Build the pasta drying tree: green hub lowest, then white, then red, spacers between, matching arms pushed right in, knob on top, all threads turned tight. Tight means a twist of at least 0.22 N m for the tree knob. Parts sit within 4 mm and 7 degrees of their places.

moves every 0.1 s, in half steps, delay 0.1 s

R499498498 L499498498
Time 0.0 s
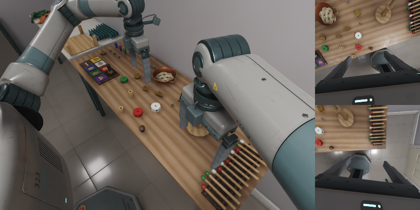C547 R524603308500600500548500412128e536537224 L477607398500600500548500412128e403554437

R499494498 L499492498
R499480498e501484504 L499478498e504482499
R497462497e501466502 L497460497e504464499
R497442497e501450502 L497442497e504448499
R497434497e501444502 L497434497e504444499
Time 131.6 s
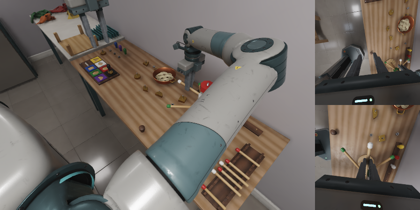C547 R533641407500600500576500565011e553552326 L440576407500600500576500565044e355517407

R518498474
R525500468
R526498467
R525500470
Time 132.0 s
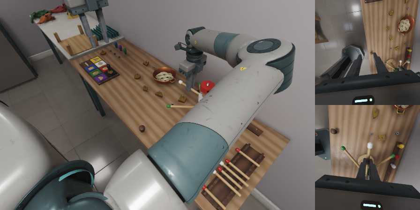C547 R535640405499600501576500565011e556552323 L439576407500600500576500565044e355517407

R521500475
hold
hold
R512500485
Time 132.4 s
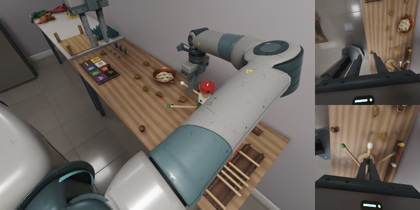C547 R536640403499600501576500565011e557552321 L440576407500600500576500565044e355517407

hold
hold
R507498489
R504498494497500497513
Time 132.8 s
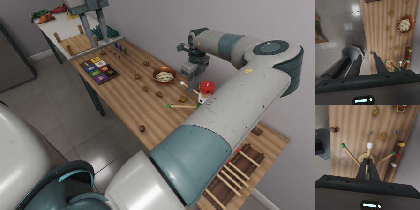C547 R536640403499600501576500565011e557552321 L440576407500600500576500565044e355517407

R502498495
hold
hold
R496496501
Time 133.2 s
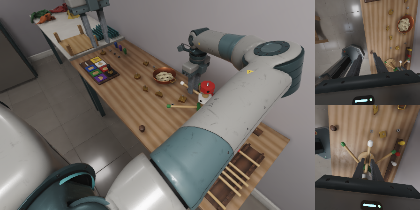C547 R537640402500600500576500565024e557552322 L441576406500600500576500565044e356517407

R497478499
R495456493
R488432472e504454482
R478420444
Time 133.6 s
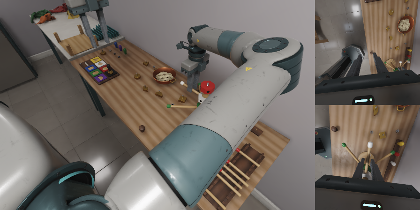C547 R536634401500600500576500565024e557548321 L440576407500600500576500565044e355517407

R467430408
R463450379
R488486355
R518516343498502501497
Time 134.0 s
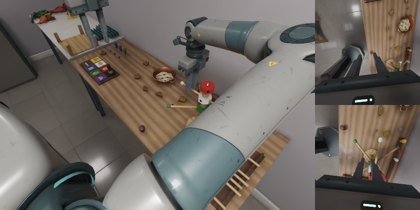C547 R531626386501600500576499565024e563539309 L440576407500600500576500565044e355517407

R552544339
R573562344
R587574352e566546364
R594582360499500503497e557550363
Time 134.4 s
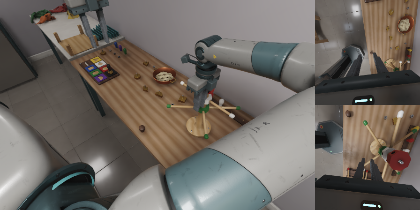C547 R542635361501600500576499565021e575543287 L440576407500600500576500565044e355517407

R595588368
R597594374500500500500
R595602379
R595610385e522580384
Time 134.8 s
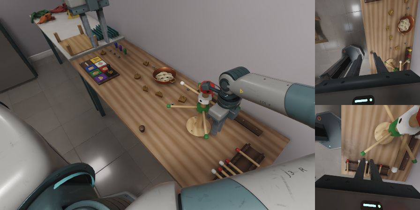C547 R559652338500600500576500565018e583553265 L440576407500600500576500565044e355517407

R594616394e514582397
R590624402e507578414
R576626417e503574437 Le505504502
R559624434e500572460 Le506504504
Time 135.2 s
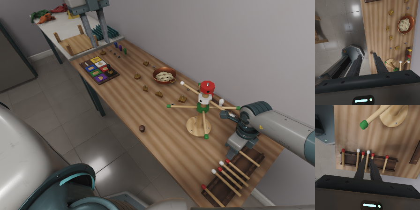C547 R572670325500600500576500565018e584565249 L440576406500600500576500565044e355517407

R538604459
R519578476
R507546491
hold
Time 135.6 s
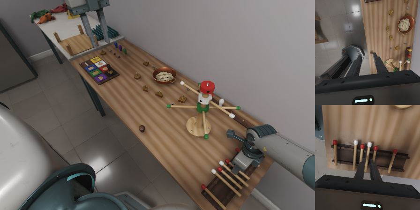C547 R578685319500600500576500565018e584573247 L441576407500600500576500565044e355518407

hold
hold
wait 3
R494496502
hold
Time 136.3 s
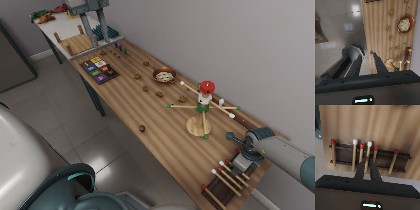C547 R577685319500600500576500565018e584574247 L440576407500600500576500565044e355518407

hold
R496498501
hold
hold
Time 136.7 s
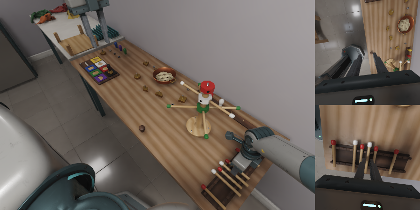C547 R577685320500600500576500565018e584574247 L440576407500600500576500565044e355518407

hold
R499508498
R499520498
R497534499
R497542499
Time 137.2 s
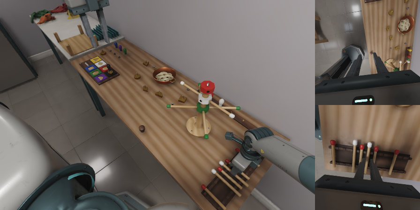C547 R577687320500600500576500565018e584575248 L440576406500600500576500565044e355518407

R497540499
R497530499
R499518498
hold
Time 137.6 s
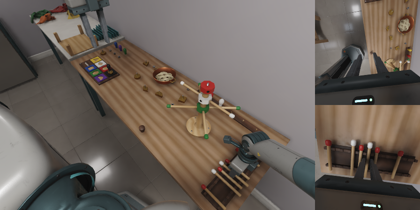C547 R577694320500600500576500565018e584578250 L440576407500600500576500565044e355518407

hold
R497498499500500500482
hold
hold
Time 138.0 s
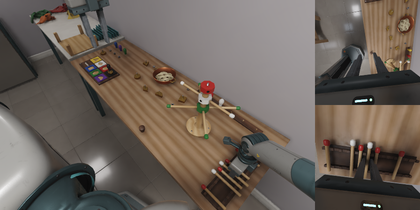C547 R577694320500600500576500565011e584578250 L440576407500600500576500565044e355518407

hold
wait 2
R498478501
R494454502500498500500
R479418506500486500500e502462489
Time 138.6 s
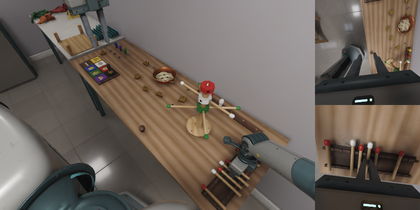C547 R577691320500600500576500565011e584577250 L441576407500600500576500565044e355518407

R457390511500472500500e502452489
R427372522500452500500e503446501
R402366529500436500500e500448517
R384370538500422500500e500448540
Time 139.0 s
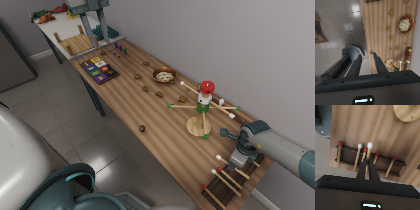C547 R568674323500600501560499580011e585569248 L440576406500600500576500565044e355517407

R374376545498414501500e500446559
R367386554498410501500e496444589
R361396563498406501500e488440615
R365408579498404501500
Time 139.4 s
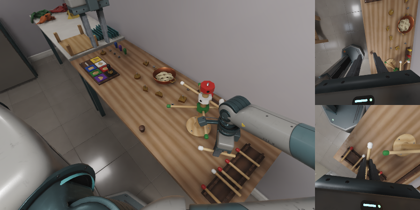C547 R547655331501600500516500599011e584560260 L440576407500600500576500565044e356518407

R371418595498402501500
R388430619501402502500
R410442639501406502500e451466658
R445458643501418502500e448476640
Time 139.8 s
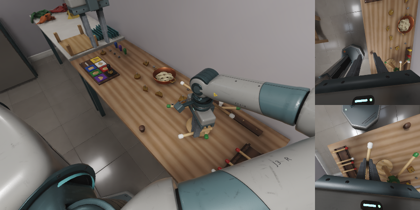C547 R529643349500600500462501593011e578552284 L440576407500600500576500565044e356518407

R477474636501434502500e451488618
R506490606503456501500
R522500573
R522502539504490499500
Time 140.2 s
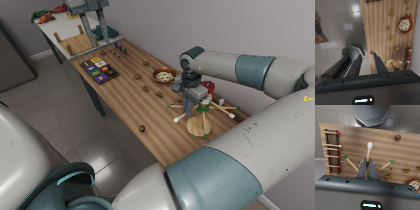C547 R527640368500600499436500577011e572551299 L440576407500600500576500565044e355518407

hold
hold
R502500499
hold
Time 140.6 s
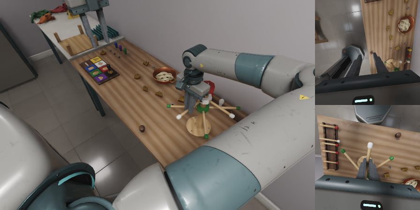C547 R529640371500600500435500576011e572551300 L440576407500600500576500565044e355517407

hold
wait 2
R502498495
hold
hold
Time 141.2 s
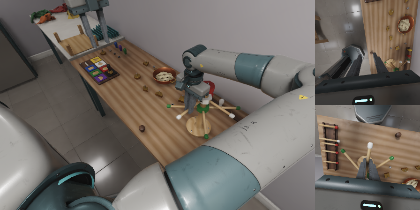C547 R529641370500600500435500576011e572551300 L440576407500600500576500565044e355518407

hold
hold
R501498502
R503498503
R506498506
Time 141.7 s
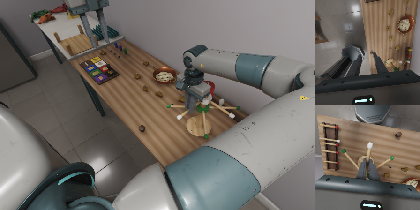C547 R529641371500600500435500576011e572551300 L440576407500600500576500565044e355518407

R509498507
R512498510
R517498513
R521498516500502500500
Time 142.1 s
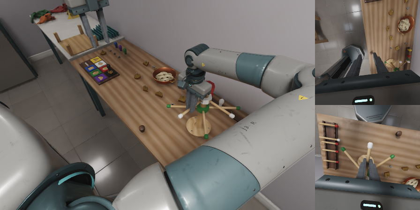C547 R531641372500600500435500576011e572552300 L440576407500600500576500565044e355517407

R526498520
R527500522
R526500520
R520500514
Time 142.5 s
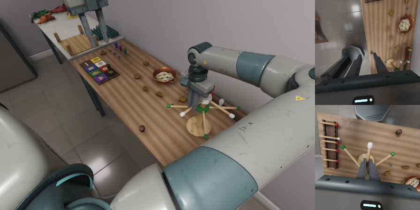C547 R534641375499600499436500577011e571553301 L440576407500600500576500565044e355518407

hold
R511498507
hold
hold
R506498504
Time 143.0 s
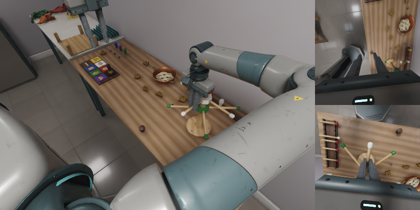C547 R534641375499600499436500577011e571553301 L440576406500600500576500565044e356518407

R503498501504500499513
R502498499
hold
hold
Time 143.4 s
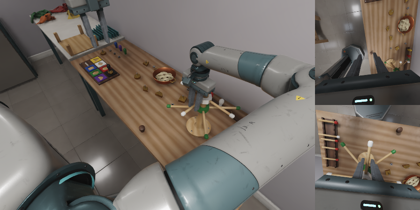C547 R535641375499600500436499577024e572553301 L441576407500600500576500565044e356518407

R496494495
R497480497
R501462496499498498500
R507440483500490500500
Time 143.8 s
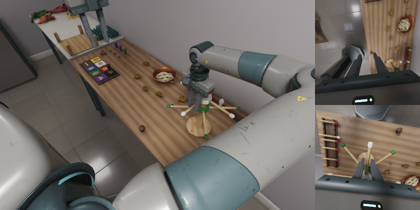C547 R534639375500600500436500576024e572552300 L440576407500600500576500565044e355517407

R515428465500480500500
R528438437500464500500
R540460411500450500497e533486414
R552500386498432501500e542510391
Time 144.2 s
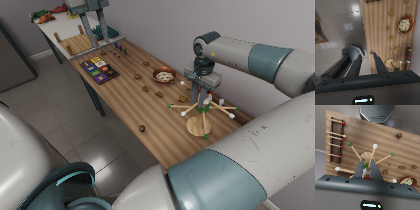C547 R538629367500600501424500565021e575547291 L440576407500600500576500565044e355517407

R560536372498420501500e544530376
R564568364498412501500e541548371
R564586366498410501500
R561596369500408500500
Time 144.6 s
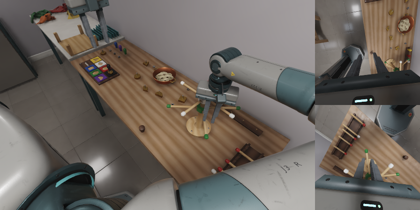C547 R549637347500600500403500524021e582553270 L440576407500600500576500565044e355518407

R556604373500410500497
R554610379500412500500
R554616383499414498500e503554397
R550624391499418498500e499550409
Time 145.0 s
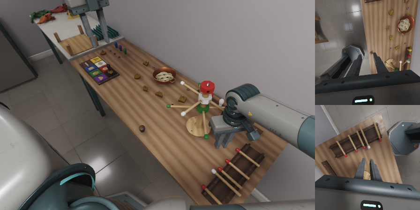C547 R558655327500600500403500475018e584563250 L440576406500600500576500565044e355518407

R546628398500422500500e495544421
R538628416500436500500
R528620435500450500500
R516598460499470498500
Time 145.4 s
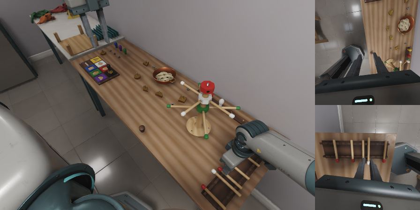C547 R565676313499600500420499441018e584571239 L440576406500600500576500565044e355518407

R508572480499484498500
R502542493
hold
hold
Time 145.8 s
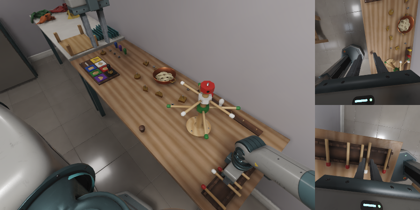C547 R566686310500600499424500435018e584574240 L440576407500600500576500565044e356518407

hold
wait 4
R496496501
hold
hold
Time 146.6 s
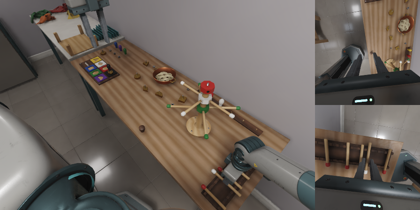C547 R566685311500600500424500435018e584574240 L440576407500600500576500565044e355518407

hold
hold
R497508499
R497520499
R497534497
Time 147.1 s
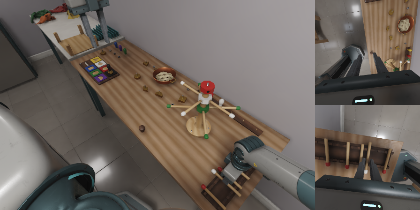C547 R566687311500600499424500435018e584575240 L440576406500600500576500565044e355518407

R497542499
R497540499
R499530498
R497518499
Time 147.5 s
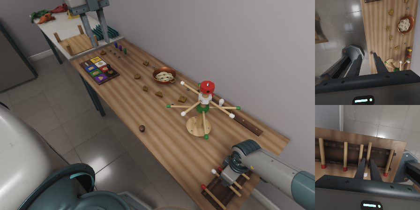C547 R566693311500600499424500435018e584578243 L440576407500600500576500565044e355518407

hold
hold
R497498499500500500482
hold
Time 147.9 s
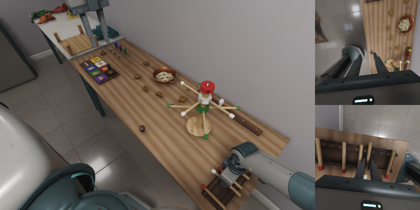C547 R566694311500600500424500435018e584578243 L440576406500600500576500565044e355518407

hold
hold
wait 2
R500480500
R501458502502502499500e501478491
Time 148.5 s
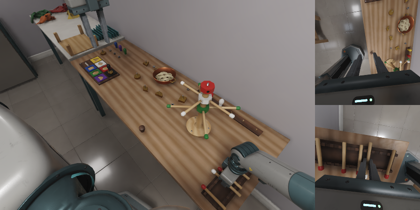C547 R566693310500600499424500435011e584578243 L440576407500600500576500565044e355518407

R508426516502508499500
R517402534500514500500
R534388560500526500500
R548384585498538501500
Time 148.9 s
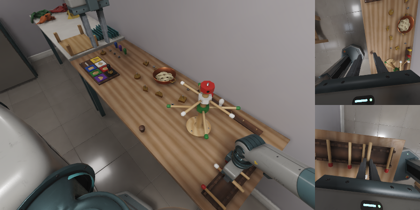C547 R570678317500600500418500443011e584573242 L440576406500600500576500565044e355517407

R557388605500546500500e504456569 Le503502501
R561392616500552500500
R562400624500554500500
R560406631499556498500
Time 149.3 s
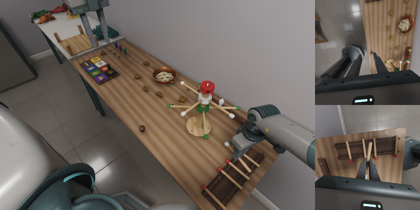C547 R578664333499600500406499465011e585566253 L440576407500600500576500565044e355517407

R556414637499558498500
R552422645501560497500e480470635
R545430649501560497500e471474644
R538438654501562497500e461482657
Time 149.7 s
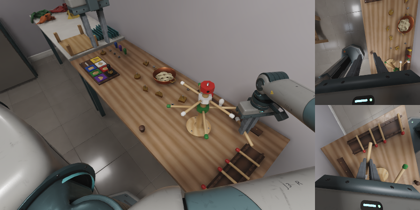C547 R588651356499600499400499497011e582561274 L440576407500600500576500565044e355517407

R528444660501564497500e448490668
R516448662501566497500
R495456663501570497500
R473462661501572497500
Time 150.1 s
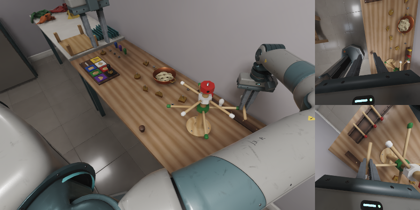C547 R591642382499600499406499533011e573560300 L440576407500600500576500565044e355517407

R443472650501574497500
R424480636501570497500
R412492598501560497500
R410502556499546498500
